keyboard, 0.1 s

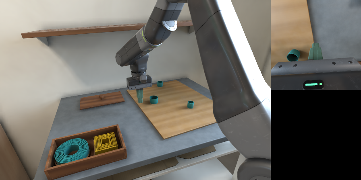R 4 366 660, 0 100 0, -96 0 -29, 0. Base. Camera 437, -2 42 91, 100 5 0

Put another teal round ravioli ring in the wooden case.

> d17 w18
